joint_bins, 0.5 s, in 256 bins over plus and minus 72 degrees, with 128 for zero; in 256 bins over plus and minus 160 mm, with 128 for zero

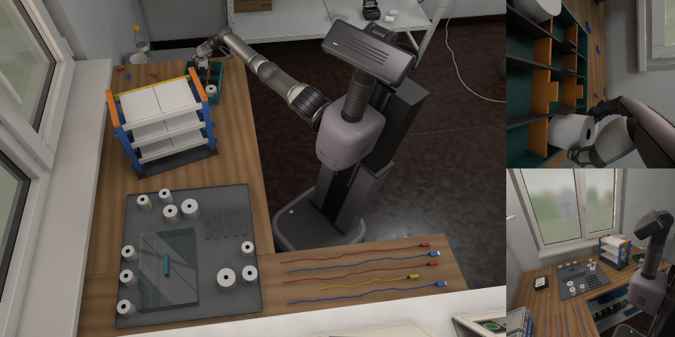R joints 150 114 91 33 -120 -63 -88, 112 -818 83, -11 -49 -87, 98 -22 0, 44, tips 13 10 104, 20 66 106, 5 66 105, -8 36 46. Torso joints 705. Base. Camera 753 392 1207, -34 -43 -84, -79 62 0

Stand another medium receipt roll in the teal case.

130 129 125 126 130 131 126 93 128 128 128 128 128 128 128 128 128 128 128 128 128 128 128 128
